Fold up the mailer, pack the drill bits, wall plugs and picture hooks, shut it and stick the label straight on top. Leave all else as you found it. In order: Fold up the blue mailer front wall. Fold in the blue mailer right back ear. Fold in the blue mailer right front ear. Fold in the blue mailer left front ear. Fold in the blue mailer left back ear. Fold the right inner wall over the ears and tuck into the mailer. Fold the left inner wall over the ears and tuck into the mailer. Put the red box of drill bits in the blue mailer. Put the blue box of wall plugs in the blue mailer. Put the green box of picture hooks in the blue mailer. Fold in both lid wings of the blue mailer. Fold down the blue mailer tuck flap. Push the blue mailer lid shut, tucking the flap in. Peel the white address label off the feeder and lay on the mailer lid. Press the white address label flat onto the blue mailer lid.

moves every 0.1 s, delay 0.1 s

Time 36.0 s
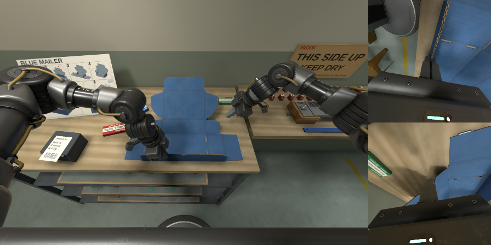C552 R549645370460590515493513401000e613575311 L478649320526597500501499600003e402564326 E500552

R483539502
R490525488
R495511474
R497503466
R494502464
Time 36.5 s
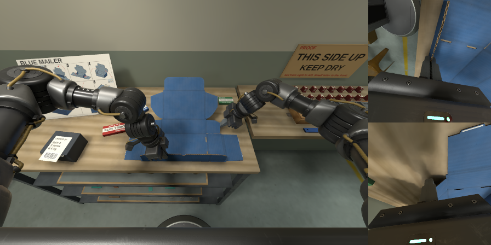C552 R544658365460591515493513401000e609584310 L477649320526597500501500600003e402564325 E500552

R488502464502500500500e515506487
R481500468505502499500
R474497474508503496500
R471492484511504494500
R469488494512504493500
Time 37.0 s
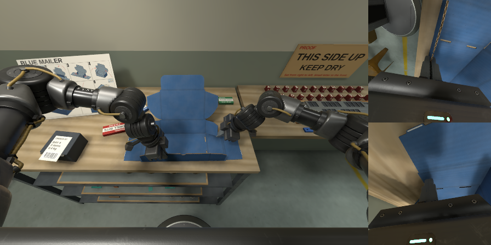C552 R536657351465590524490522403000e615587305 L477649320525597500500500600003e402564326 E500552

R470485501511504493500
R470481508509503493500
R471482512507502494500
R471491515504501494500e460483526
R472503517502501495500e461485522
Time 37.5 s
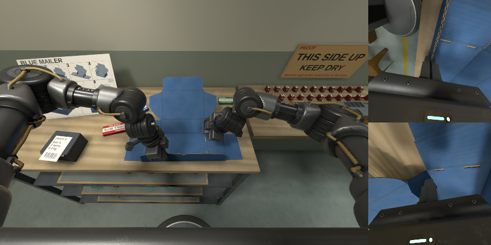C552 R522649352476588540489539409000e601586315 L478649320525597500500500600003e402564326 E500552

R476514520500500496500e466495514
R481519521500500497500
R489514515
R496504505500500500500
R504485490497499501500
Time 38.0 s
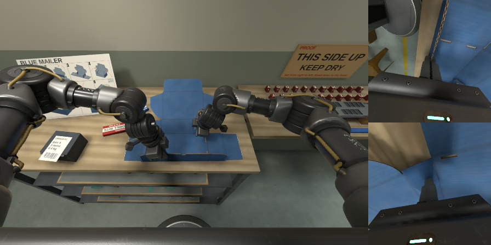C552 R512655361482589541491540409000e585584321 L478649320525597500501500600003e402564325 E500552

R509468476494498502500e513469506
R512457468491498502500e517447510
R514456465490498502500e518436509
R518466460489498501500e519443503
R522479453489498501500e523462496
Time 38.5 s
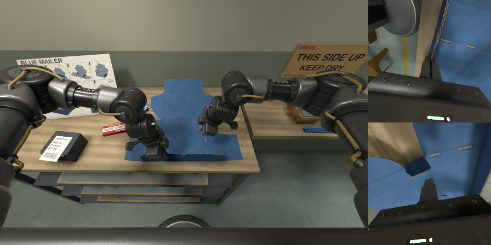C552 R517638348478593530492529405000e591567324 L478649320525597500501500600003e402564326 E500552

R525491448488497501500e528482491
R527500446488497501500e530497488
R527504447489497501500e529503486
R526506448489497501500e528505485
R518504464
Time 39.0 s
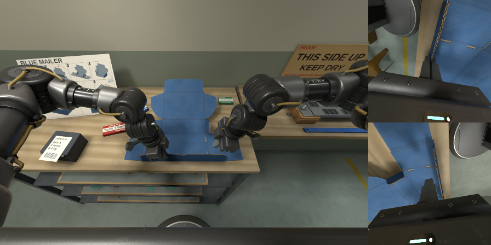C552 R529636322475596512496512401000e604558320 L478649320525597500501500600003e402564325 E500552

R508502484496499500500 L500502501500500499500
hold
L500502501
hold
hold
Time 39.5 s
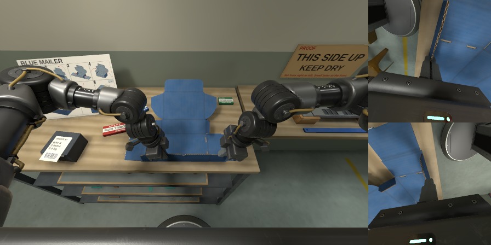C552 R532637316474596507497506400000e609559317 L478649320525597500501500600003e402564326 E500552

R505517492497499500500
R509533487495499500500
R511541496495499500500
R509534512
R505521525499500500500
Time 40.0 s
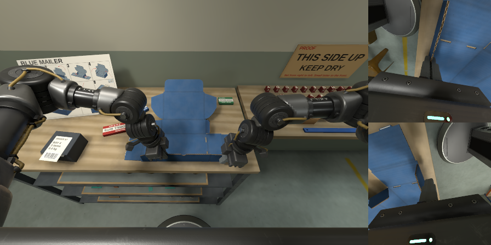C552 R535649314474597501499501400000e611567314 L477649320525597500501500600003e402564326 E500552

R501508533
R493500534
R484499532500500500500
R474500526e472496517
R467500518
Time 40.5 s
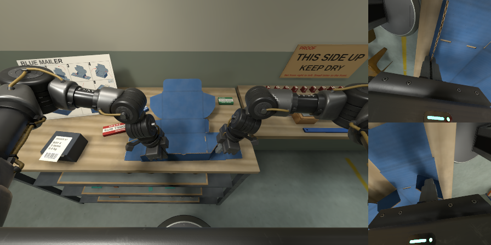C552 R532652328474597500499500400000e609570315 L478649321525597501500499600003e402564326 E500552

R464500506 L500502499499502501500
R464499495 L500503499499501502500
R468500483 L500503499499501503500
R474500477 L500503499500501505500
R485500483
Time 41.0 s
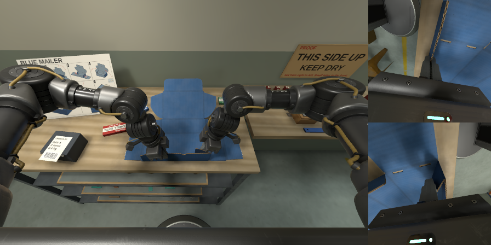C552 R516652327475597500499500400000e593570323 L478649320524597501500499600003e403564326 E500552

R495497493500500500520
R500482499500500498500 L501503501
R498466502500500496532e489465509
R489466498500500494500e472456513
R480480490499500492534e458462513
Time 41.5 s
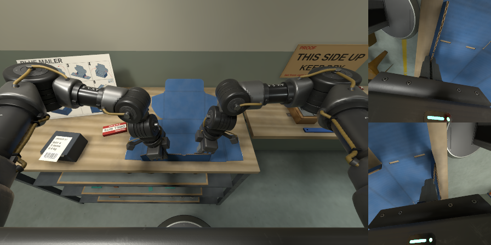C552 R512643325478597501499501400000e588566325 L478649320521598501502499600003e405563327 E500552

R477501487499500493500e456483510
R480518489500500495514e464505505
R488531494e477521501
R493532499e489522499
R497524500
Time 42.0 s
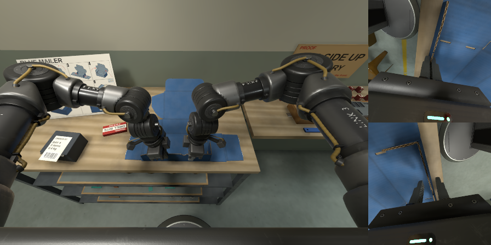C552 R503648320486599501499500400030e570559329 L478649320521598501502499600003e406563327 E500552

hold
R500501500
R500500500500500500470
hold
hold
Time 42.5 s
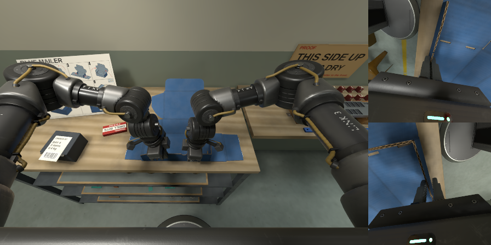C552 R503652320486599501499500400009e569564329 L478649320521598501501499600003e406563327 E500552

hold
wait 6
L500501500499500500522
L499499500
L499496500
L497490500500500500507
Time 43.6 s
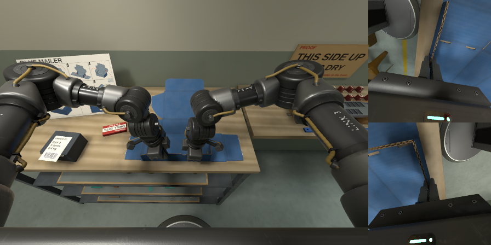C552 R503652320486599501499501400003e568563329 L478649320521598500502500600012e406563327 E500552

L493476499
L487465497500500500484
L474474489500500498500
L462495481500500496493
L461518481499500496500
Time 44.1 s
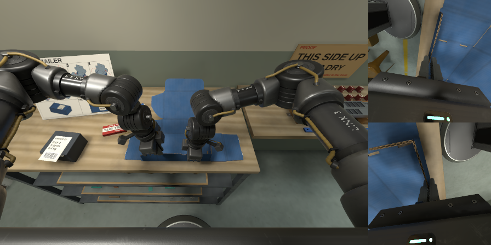C552 R502652320486599501499501400003e568563329 L472638318522598500502499600007e399555325 E500552

L467531488499500497500
L478533502
L486528515e486516489
L494516526
L499507532
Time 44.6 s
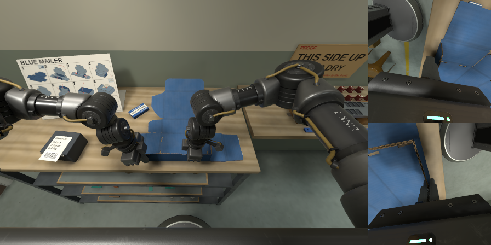C552 R503652320486599501499501400003e569563329 L458650316526597499502500600000e382565316 E500552

L508501533
L518500531
L528499523
L534499515
L535500503
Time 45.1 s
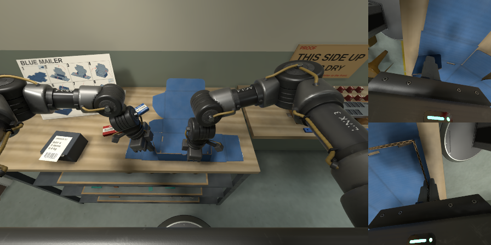C552 R503652320486599501498501400003e569564329 L464652330526597499502501600000e389566320 E500552

L534500493e529502512
L530500483e527501510
L525499477
L514500482
L505497493
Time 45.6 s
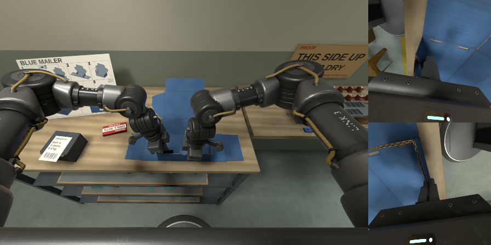C552 R503652320486599501498501400003e568563329 L479651326526597499502500600000e403566325 E500552

L495479504502499500500
L488460513503499500500
L479456522504499499500
L473465528504499499500
L465482535503499499500
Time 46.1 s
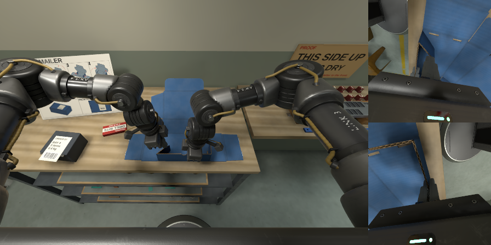C552 R503652320486599501499501400003e568563329 L476639329526596504500496600000e399558325 E500552

L460496540502499499500
L457505541502499499500e470499485
L457507542502500498500e474500485
L461509543503500497500
L468513545503499496500
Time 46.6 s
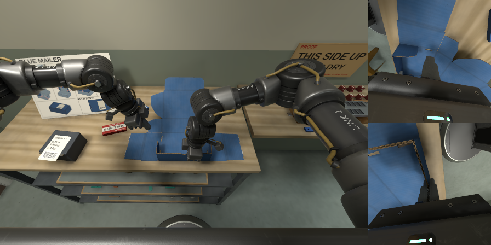C552 R503651320486599501499501400003e569563329 L457635349528596508499492600000e384553318 E500552

L479524546503499494500
L491531547503499492500
L502539539503499493500
L510541528502499495500
L512531504
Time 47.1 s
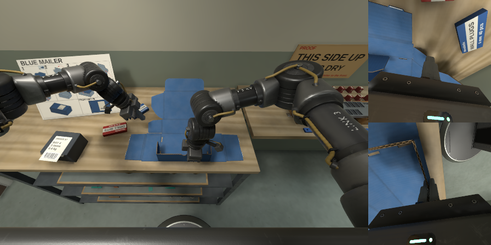C552 R503652320486599501499501400003e569564329 L448649371538592512497488599000e385564317 E500552

L510518483501499499500e495512495
L507509469e483507489
L504507463e481505488
L508505461501500500500
L514503462502499500500
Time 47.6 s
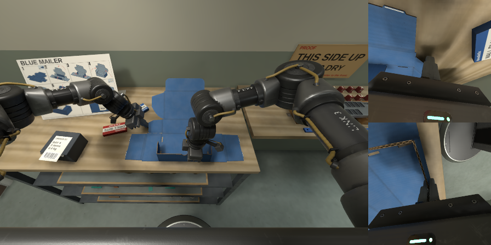C552 R503652320486599501498500400003e569564329 L451658365540590514495486599000e382570315 E500552

L523499466506498502500
L530496472509497504500
L535492484512496506500
L536488496512496508500
L536483506511497507500
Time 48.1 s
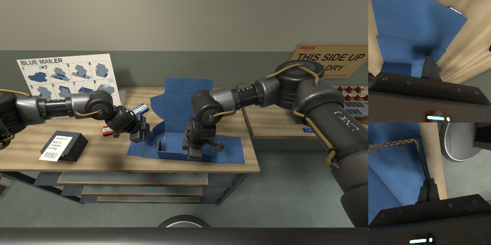C552 R503652320487599502496501400004e569563329 L459656350533590528491474596000e381572314 E500552

L534480513508498506500e542486525
L532487515505498505500e543489522
L532498516503499505500e546494519
L529511518501500505500
L523517520501500504500
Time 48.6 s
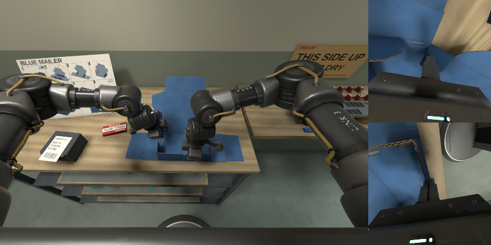C552 R503652320487599501498501400003e568564329 L476650355523589540491461592000e401568324 E500552

L513514513
hold
hold
hold
L500500500
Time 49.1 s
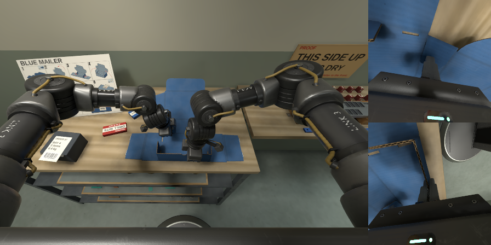C552 R503652320487599501498501400003e568564329 L482655361519589541493460591000e410571326 E500552

L500498499
L495484493498500500500
R500500500500499500500 L490469487497501500500
R501500498505499500500 L487460483497501500500
R501501495511500500500 L486459482497501500500
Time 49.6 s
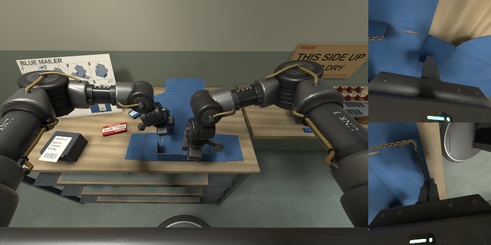C552 R503652320486599501499501400003e568564329 L480649358520590539493462592000e408567326 E500552

R501501494515500500500 L486458481496500500500e486466499
R501499494516500501500e482495501 L483458481495500500500e485463498
R503493495514500507500e501495501 L476458482493501501500e479457492
R504487496510500515500e528502497 L469458482491502502500e472453489
R507486497505501519500 L466458482490502502500e468455483
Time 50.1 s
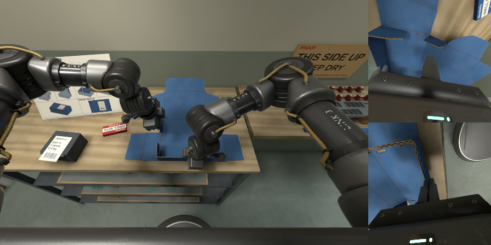C552 R504651318484596525498525403003e563562329 L472628349520592532494468595000e399550325 E500552

R509487498502501520500 L466458482490502502500e468456479
R510487499500500520500 L465457483490502502500e469457476
R510487500499500520500 L464457483490502501500e471460473
R511488500499501520500 L464458482489502501500e474460471
R512489499500501520500 L466460483490502501500e477466471
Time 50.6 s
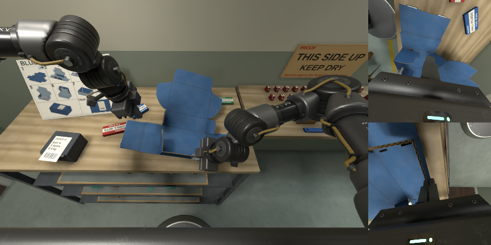C552 R507645317455584529490528404003e596572321 L454607340518597516498484599000e384528314 E500552

R513490500500501520500 L477472488492502499500e482481479
R514490501499501520500 L488486493493501497500
R514491501499501520500 L499498497494501496500
R514493501500501520500 L508504499495501495500
R514494501500500520500 L527503500497501494500
